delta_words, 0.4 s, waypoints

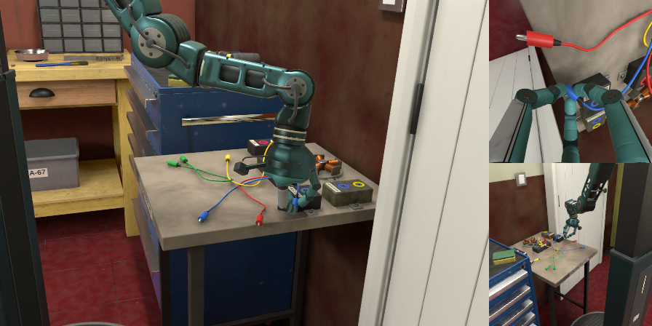R 116 412 859, 19 90 39, 39 -43 81, 13, tips 0 -15 153, 13 7 152, -13 7 152. Base. Camera 1246, 1 36 93, 100 -3 0

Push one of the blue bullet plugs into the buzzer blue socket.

R right 4 down 3 away 10 tipnear 4 tipleft 2 close 13t500501500i497498499m505497498 B500500499
